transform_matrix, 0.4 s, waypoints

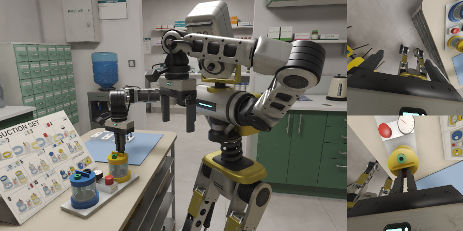R 397 -188 140, 2 -2 -100, 50 -87 2, 10. L 361 182 333, 0 0 -100, 0 -100 0, 110. Base. Camera 715 728 520, -51 -82 -25, -85 53 -1
right matrix: 0.866 0.501 0.016 0.397 0.501 -0.865 -0.018 -0.188 0.005 0.024 -1.000 0.140; gripper: 0.010
left matrix: 1.000 0.000 0.000 0.361 0.000 -1.000 0.000 0.182 0.000 0.000 -1.000 0.333; gripper: 0.110
base: 0.000 0.000 0.000

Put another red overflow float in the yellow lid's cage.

right matrix: 0.865 0.501 0.017 0.397 0.501 -0.865 -0.018 -0.188 0.006 0.024 -1.000 0.138; gripper: 0.000
left matrix: 1.000 0.000 0.000 0.360 0.000 -1.000 0.000 0.182 0.000 0.000 -1.000 0.333
